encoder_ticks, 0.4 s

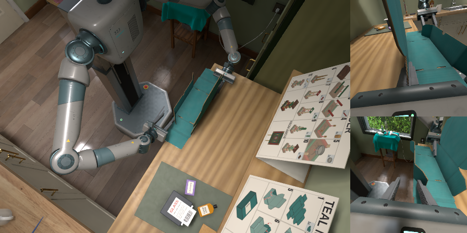R joints 60 65 -99 114 -47 30 -88, 435 -164 932, -1 85 -53, 100 1 -1, 59. L joints 55 45 -82 86 -45 44 -88, 597 98 920, 0 -89 -46, -100 -1 1, 3. Torso joints 827. Base. Camera 707 -497 2053, -20 30 -93, 85 52 -1
2732,2786,924,3344,1510,2391,1050,59,2678,2559,1113,3022,1541,2546,1047,3,827,0,0,2048

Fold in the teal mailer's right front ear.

2813,2683,839,3349,1447,2293,1173,54,2683,2561,1109,3027,1536,2546,1050,0,826,0,0,2048
